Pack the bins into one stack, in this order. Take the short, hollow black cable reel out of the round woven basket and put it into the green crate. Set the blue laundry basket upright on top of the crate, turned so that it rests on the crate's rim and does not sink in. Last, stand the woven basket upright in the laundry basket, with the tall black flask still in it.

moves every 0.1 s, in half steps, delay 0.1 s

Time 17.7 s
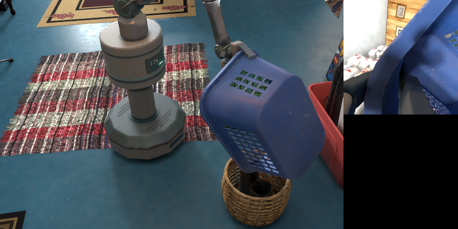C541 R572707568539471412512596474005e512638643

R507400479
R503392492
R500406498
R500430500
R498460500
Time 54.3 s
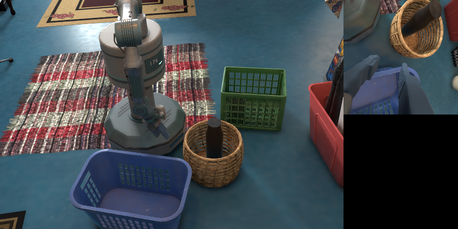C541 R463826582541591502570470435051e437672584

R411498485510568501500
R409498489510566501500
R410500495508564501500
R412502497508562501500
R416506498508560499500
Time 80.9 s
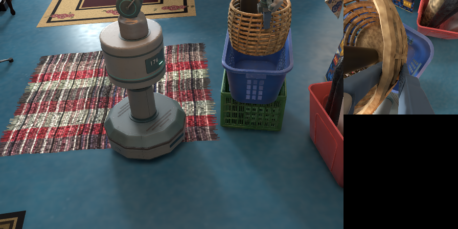C541 R607730681510598518504518402020e514626677

hold
hold
R494490503516500504500
R494490501520500504500
R498500500518502504500
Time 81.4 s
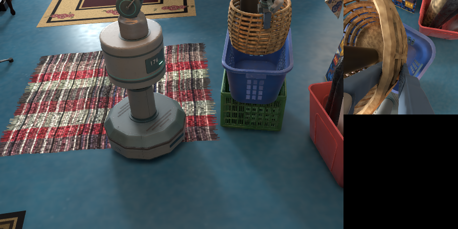C541 R606730682510597522505521402020e514626676

R502518498
R504544500514504502500
R504564498516504502500
R502578498
R500584498
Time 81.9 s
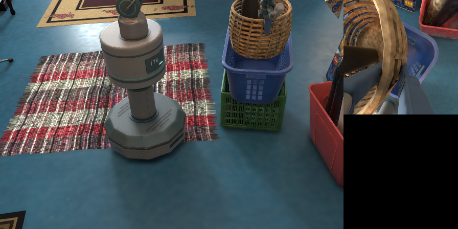C541 R608742681511597522501522402020e519634675

R498586502
R496586502516500504500
R496580502
R494570501
R496552502514500502500
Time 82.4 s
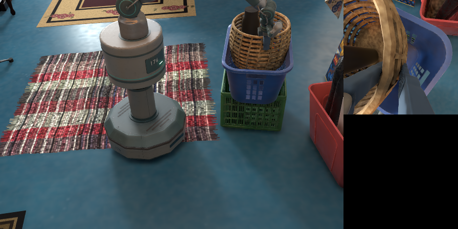C541 R609766680510597521501521402020e526648675

R494538501
R496526502512502501500
R496520502
R498510502
R498502500
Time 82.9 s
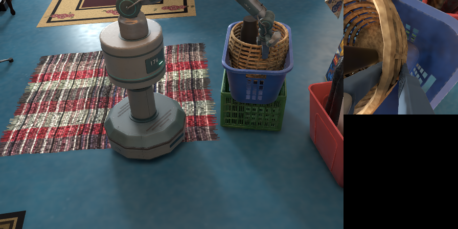C541 R608777681510597521502520402020e528655675

R498494502512504501500
hold
R498492504
hold
R498496502
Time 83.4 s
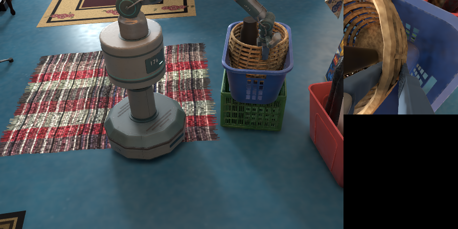C541 R609778680510597521502521402020e528655675

R498498502
R498500502
hold
hold
hold
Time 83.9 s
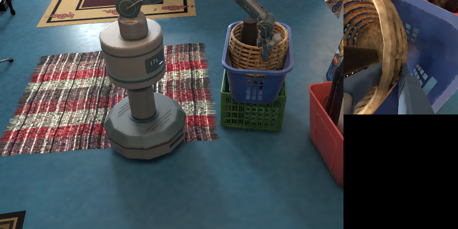C541 R609779680510597522503522402019e528656674

R498490500514500502500
hold
hold
hold
hold
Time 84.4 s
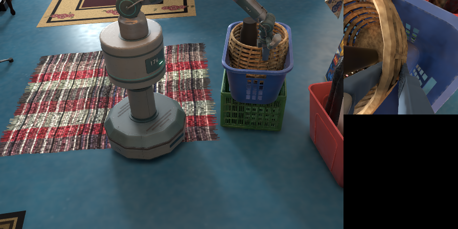C541 R609779680510597522504522402020e528656674

hold
R496496502500502500540
R496496502500502500540
R496496502506502501540
R494502497508502503531
hold
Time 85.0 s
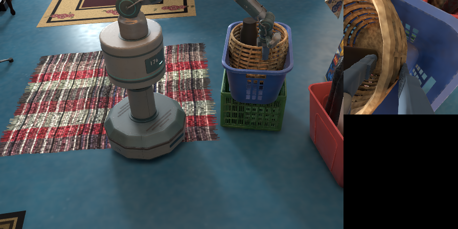C541 R609778680510597521503521402059e528656675

hold
R498494502
R498484502498504500500
R496466502496506500500
R496442500
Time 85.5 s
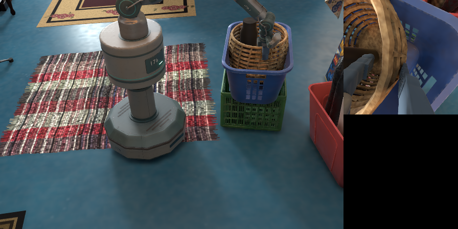C541 R609776680510597520501520402062e528653675

R497422496500500500503
R491408493
R478404495500500500509
R464406500
R451414502500500500506
